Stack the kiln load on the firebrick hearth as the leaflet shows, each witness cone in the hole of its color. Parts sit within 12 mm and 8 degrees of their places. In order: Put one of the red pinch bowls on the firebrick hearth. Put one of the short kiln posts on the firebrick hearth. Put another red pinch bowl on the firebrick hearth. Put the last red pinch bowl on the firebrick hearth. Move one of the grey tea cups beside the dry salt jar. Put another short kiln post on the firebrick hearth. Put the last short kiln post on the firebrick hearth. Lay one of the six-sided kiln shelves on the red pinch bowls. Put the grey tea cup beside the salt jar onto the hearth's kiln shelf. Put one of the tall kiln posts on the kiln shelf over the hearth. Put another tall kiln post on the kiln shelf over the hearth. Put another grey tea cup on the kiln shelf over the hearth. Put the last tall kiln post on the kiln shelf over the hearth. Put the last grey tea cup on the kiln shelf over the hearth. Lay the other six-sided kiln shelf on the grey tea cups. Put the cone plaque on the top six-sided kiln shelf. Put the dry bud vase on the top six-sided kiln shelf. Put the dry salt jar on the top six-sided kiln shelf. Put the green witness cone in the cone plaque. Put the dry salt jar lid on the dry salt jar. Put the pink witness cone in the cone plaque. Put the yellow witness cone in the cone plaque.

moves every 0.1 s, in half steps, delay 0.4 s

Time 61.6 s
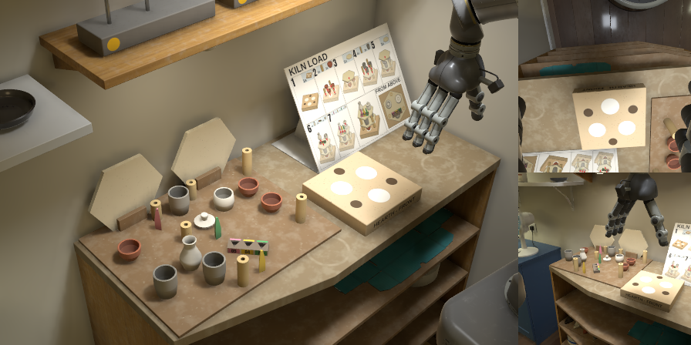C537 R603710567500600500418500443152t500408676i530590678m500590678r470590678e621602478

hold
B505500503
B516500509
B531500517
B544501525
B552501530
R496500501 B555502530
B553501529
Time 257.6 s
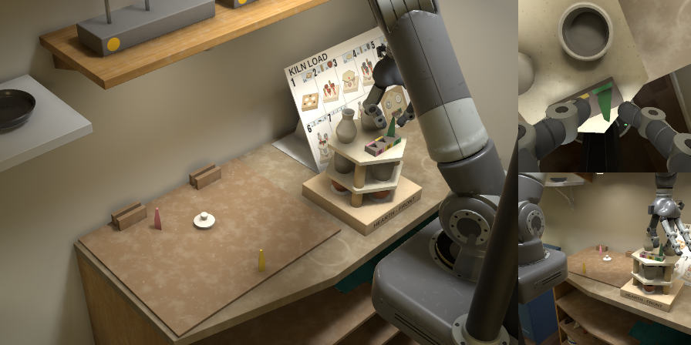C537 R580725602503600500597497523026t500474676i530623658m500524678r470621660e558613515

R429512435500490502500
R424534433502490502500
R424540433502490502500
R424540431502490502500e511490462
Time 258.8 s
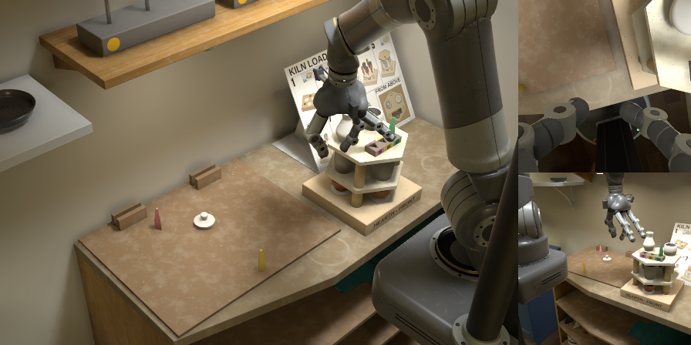C537 R540728568498600506592499540030t500472676i530624657m500526678r470625657e569603488

R409550496505486505500
R408552504505486505500
R409552512503488506500
R410550518503488506500
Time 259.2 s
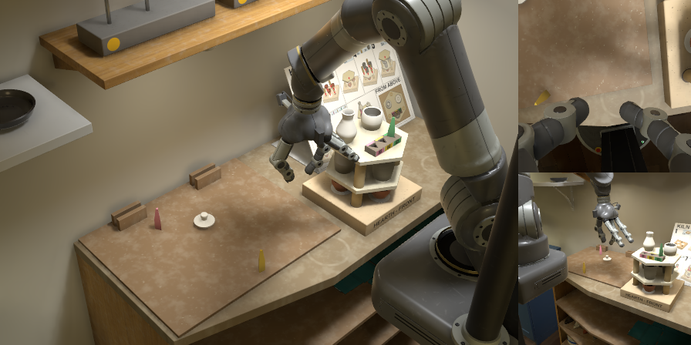C537 R521739562497600508587499549030t500472676i530624657m500526678r470625657e556607486

R410550524505486505500
R411550528505486505500
R413550532505488505500
R414548538505488505500
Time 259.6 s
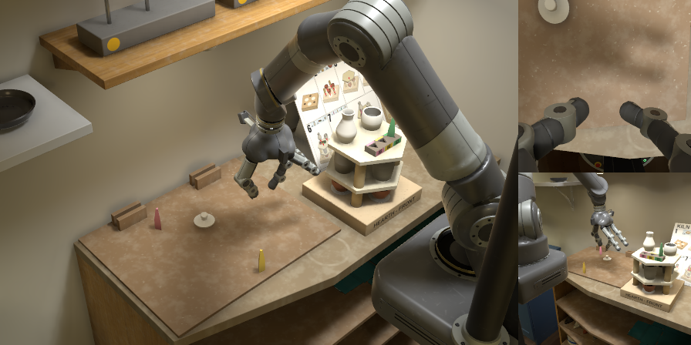C537 R500750563493599510582500557030t500472676i530624657m500526678r470625657e541616488

R420544539505488505500
R434536533504490503500
R453528524503492504500
R474514514503496504500
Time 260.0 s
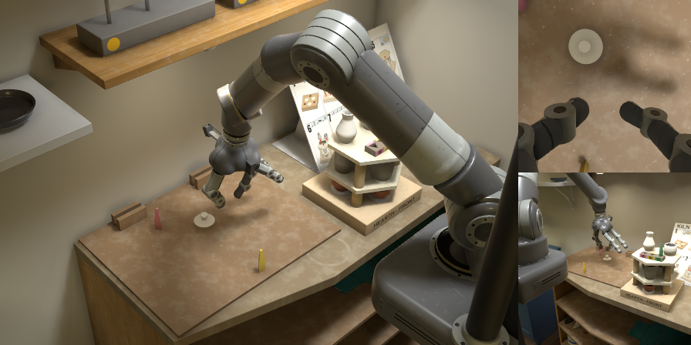C537 R479763570490599512575500566030t500472676i530624657m500526678r470625657e525631496

hold
hold
hold
hold
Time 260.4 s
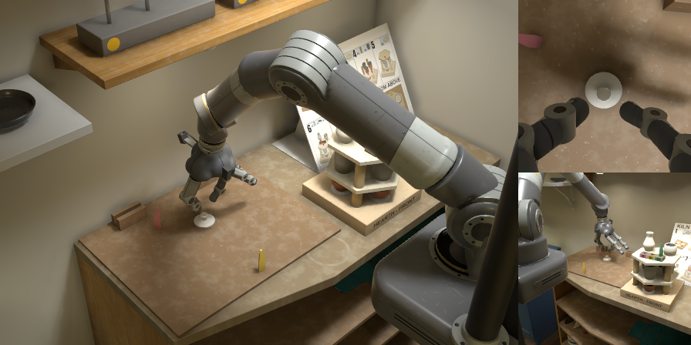C537 R468769575488598513572500570030t500472676i530624657m500526678r470625657e519640501

hold
R500498502
R501498504
hold
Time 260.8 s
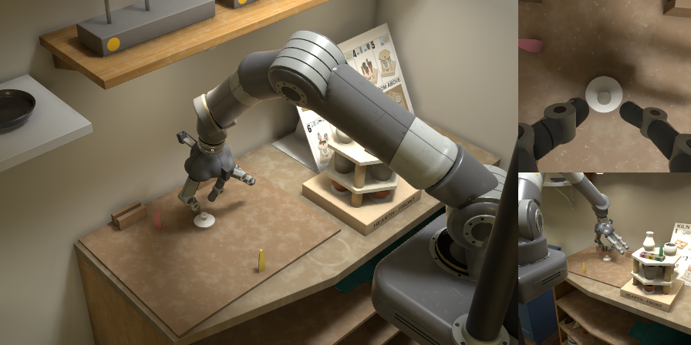C537 R468769575487598514572500570030t500472676i530624657m500526678r470625657e519640500

hold
hold
R498522500t500501500m500499500
R498544500t500504499i500499501m500495499r500499501
R498554500t500503500i500500499m500498500r500501500
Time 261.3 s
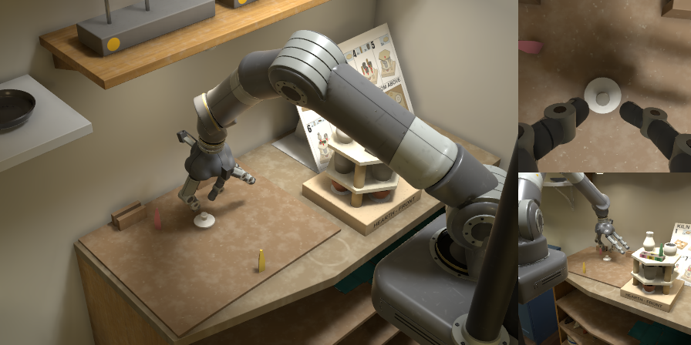C537 R468769576487598514572500570030t500472676i530624657m500526678r470625657e519640501

R500548500t500504499i500499501m500496499r500499501e485528508
R502528500t500503500i500501499m500498500r500500499
R502510500t500505500m500496500
Rm500496500r500502498
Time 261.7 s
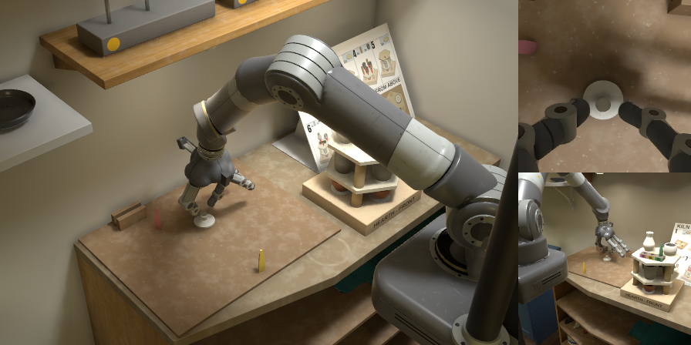C537 R467775576487598514572500570026t500474676i530624658m500523678r470624657e518643502

Rt500504500
R500502500t500501500m500499500
Rt500504498i500497502m500495498r500502498
Rt500507497i500493506m500490496r500498502
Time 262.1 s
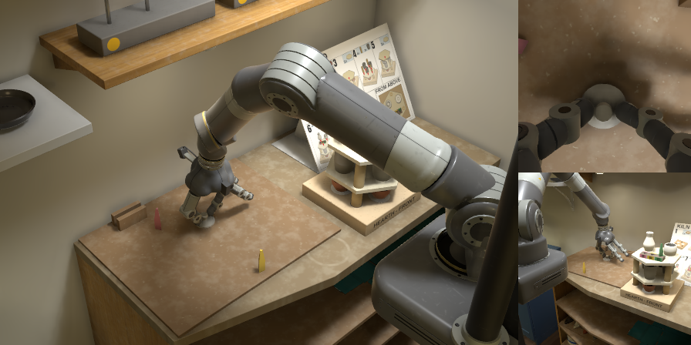C537 R467780576487598514572500570019t500478676i530624657m500520678r470620661e515647503

R500500500t500508497i500492506m500489496r500494505
R500484500i500492506m500490497r500492506
R500466500i500492506r500492506
R502458500t500507498i500492505r500494504
R502460500i500492505r500494504
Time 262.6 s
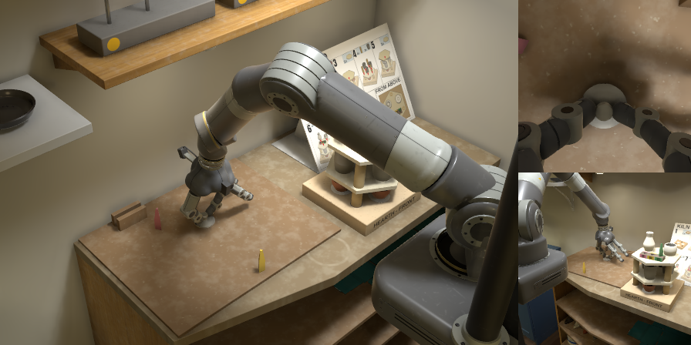C537 R467780576487598514572500570013t500480675i530620661m500516676r470619662e515646503

R500476500t500508498i500492505m500490497r500495503
R498492500t500505499i500492505m500494498r500495503
Rt500502499i500493504m500497499
Ri500496502r500499500
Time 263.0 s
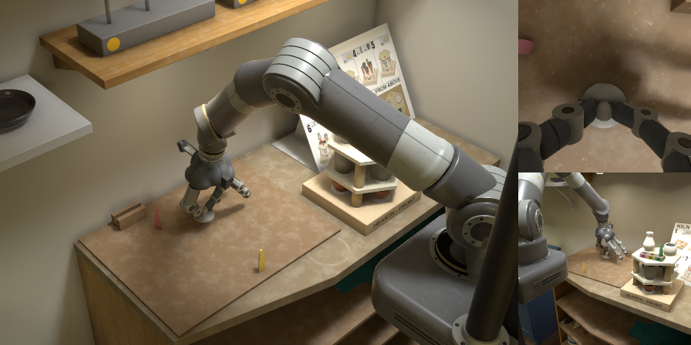C537 R468774576487598514572500570012t500480675i530611667m500516677r470611668e517643502

Ri500501500
Rt500504499i500503499m500496499
Rr500499500
hold
